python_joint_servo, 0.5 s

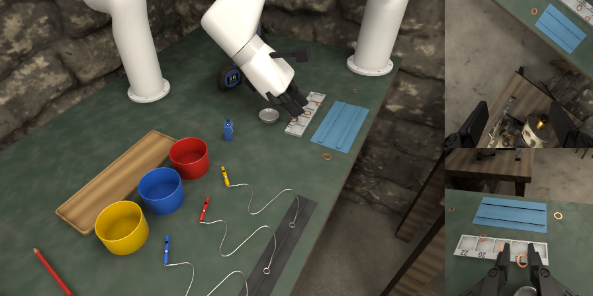R joints 138 23 -69 148 160 23 -138, 272 50 52, 36 62 -70, 86 -50 0, 28. L joints -30 -19 24 135 19 61 -107, 453 324 229, 6 -15 -99, -100 2 -7, 89. Camera 834 -130 470, -72 0 -69, 8 99 -9
right.servo_j([2.409, 0.410, -1.200, 2.580, 2.794, 0.403, -2.413])
right.gripper.move(0.028)
left.servo_j([-0.516, -0.324, 0.413, 2.352, 0.328, 1.066, -1.875])
left.gripper.move(0.089)

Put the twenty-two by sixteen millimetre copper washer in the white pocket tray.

right.servo_j([2.388, 0.419, -1.199, 2.603, 2.788, 0.438, -2.412])
